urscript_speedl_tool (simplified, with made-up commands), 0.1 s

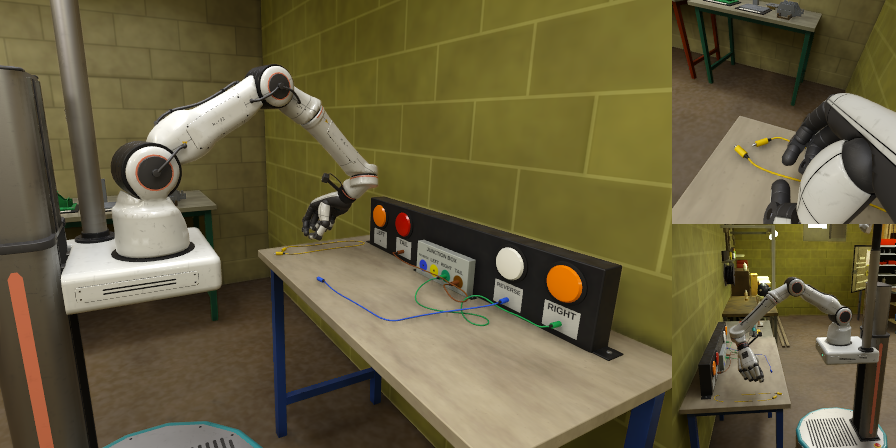R -91 388 1356, -41 90 -18, -43 -2 90, 10, tips 24 44 155, 25 89 157, 8 62 106, -14 57 94, -30 55 85. Base. Camera 452, 0 24 97, 100 -1 0

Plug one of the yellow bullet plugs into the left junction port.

speedl(in_tool([0.019, 0.104, 0.015, 0.28, -0.12, -0.66]), a=5)
rq_move(238)
set_thumb([0.000, 0.000, 0.000])
set_index([0.000, 0.000, 0.000])
set_middle([0.000, 0.000, 0.000])
set_ring([0.000, 0.000, 0.000])
set_little([0.000, 0.000, 0.000])
set_base([0.000, 0.000, 0.00])
